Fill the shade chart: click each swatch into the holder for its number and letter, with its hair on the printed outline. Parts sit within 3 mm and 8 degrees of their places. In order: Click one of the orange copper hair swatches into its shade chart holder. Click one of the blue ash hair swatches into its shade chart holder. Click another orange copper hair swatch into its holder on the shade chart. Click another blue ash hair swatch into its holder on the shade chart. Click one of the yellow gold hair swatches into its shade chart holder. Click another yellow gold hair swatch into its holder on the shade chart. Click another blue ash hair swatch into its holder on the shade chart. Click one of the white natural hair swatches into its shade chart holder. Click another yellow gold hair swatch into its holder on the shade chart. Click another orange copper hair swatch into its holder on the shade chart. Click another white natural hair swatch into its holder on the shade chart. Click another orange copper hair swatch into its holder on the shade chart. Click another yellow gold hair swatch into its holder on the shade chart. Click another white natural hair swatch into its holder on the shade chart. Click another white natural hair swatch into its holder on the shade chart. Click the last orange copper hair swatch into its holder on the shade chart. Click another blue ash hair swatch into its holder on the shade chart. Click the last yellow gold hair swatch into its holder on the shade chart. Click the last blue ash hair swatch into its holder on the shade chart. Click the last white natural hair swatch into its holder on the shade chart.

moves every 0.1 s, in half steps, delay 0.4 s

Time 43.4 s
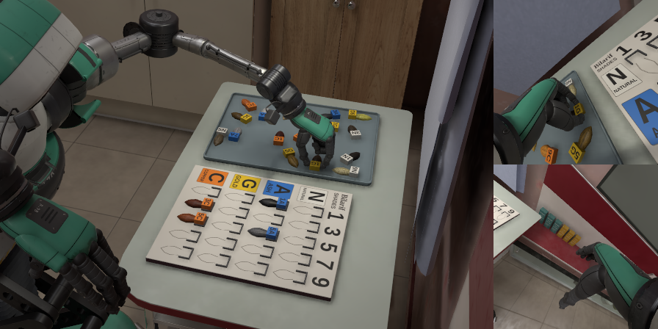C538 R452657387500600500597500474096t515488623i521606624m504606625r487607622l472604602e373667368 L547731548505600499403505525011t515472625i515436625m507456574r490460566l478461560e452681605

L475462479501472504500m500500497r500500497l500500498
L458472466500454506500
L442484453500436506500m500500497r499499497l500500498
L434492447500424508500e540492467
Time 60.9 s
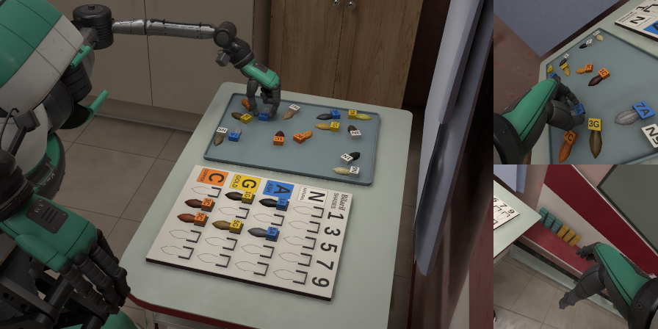C538 R452657387500600500597500474096t515488623i521606624m504606625r487607622l472604602e374667368 L518732598502599486402505521011t515472625i515435626m507457574r490460566l479461560e410685620

L498490499t502477492i504522491m500500497r500500497l501500497e499506498
L500478500t502476491i504523491m500500497r500500497e501508498
L500464492500498500500m500500497r500500497l501499497
L499456479500492500500t503476492m500500497r500500497
L499462450499484502500
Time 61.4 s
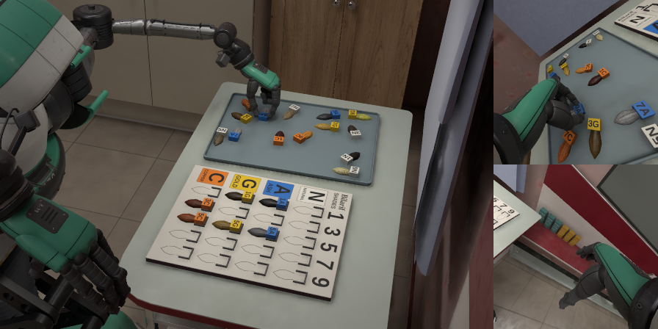C538 R452657387500600500597500474096t515488623i521606624m504606625r487607622l472604602e374667368 L517732598502599486402505522009t515470624i516437626m507457572r490460564l479461558e410685620

L497470420501474502500m500500497r500500497l500500498
L497484389501464504500
L496494370501458504500m500500497r500499498l500500498
L496500364499456504500
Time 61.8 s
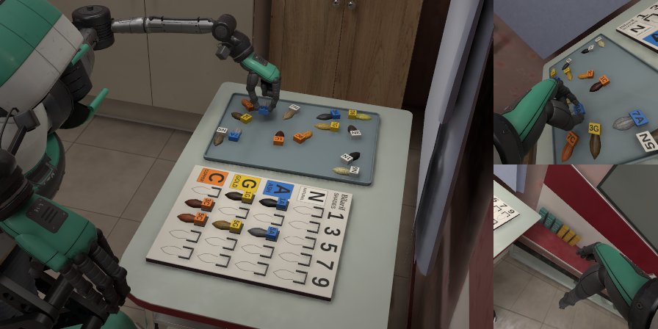C538 R452657387500600500597500474096t515488623i521606624m504606625r487607622l472604602e374667368 L517724595502599486402505518009t515470624i515437625m507456568r490460560l479460555e410686620

L496500362499456504500m500499498r499499499l500499499
L496500362496454505500
L494500362496454505500e641468447
L494500362496454505500r500499499l500499499e645460423
